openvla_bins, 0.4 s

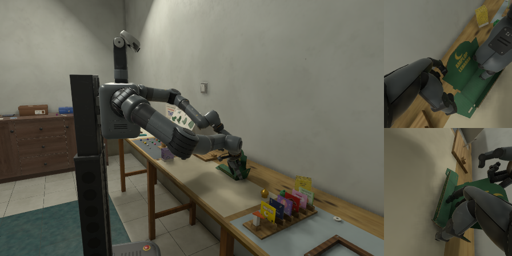R 239 244 1197, 38 91 17, -14 -12 98, 53, tips 17 -1 124, 28 93 126, 6 45 63, -13 42 57. L 207 138 1313, -6 99 16, -100 -5 -7, 25, tips 17 -17 108, 27 -75 109, 6 -44 75, -13 -40 67. Base. Camera 518, 2 -98 -21

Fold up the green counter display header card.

128 128 128 128 128 128 102 128 128 128 128 128 128 128 128 128 128 128 128 124 139 128 104 104 119 96 128 132 131 128 121 133 128 128 128 128 128 128 128 128 128
